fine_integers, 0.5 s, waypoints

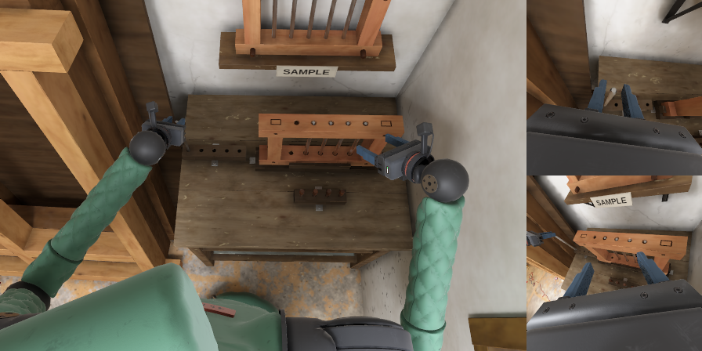R 548 -390 422, 66 44 -61, 45 -88 -15, 78. L 697 152 252, 73 -13 -67, -17 -98 0, 28. Base. Camera 141 -118 1271, 35 0 -94, 2 -100 0
54845,-38998,42153,-25013,-5020,-11659,7794,69713,15164,25157,27920,-2437,12487,2802,0,0,0

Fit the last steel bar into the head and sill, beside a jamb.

54852,-39001,42150,-25012,-5015,-11654,7794,69732,15187,25110,27919,-2435,12482,1,-13,-16,1
